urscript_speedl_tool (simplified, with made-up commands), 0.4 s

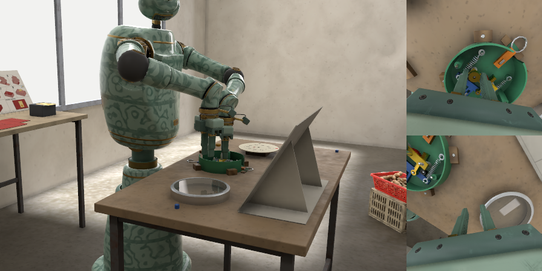R 23 352 1402, -1 100 0, 56 0 -83, 27. L 92 414 1615, 0 100 0, 8 0 -100, 27. Base. Camera 458, 0 21 98, 100 -2 0

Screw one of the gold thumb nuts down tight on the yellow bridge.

right: speedl(in_tool([0.000, 0.000, 0.000, 0.00, 0.00, 0.00]), a=5)
right: rq_move(192)
left: speedl(in_tool([0.000, 0.001, 0.000, 0.00, 0.00, -1.03]), a=5)
left: rq_move(192)
set_base([0.000, 0.000, 0.000])
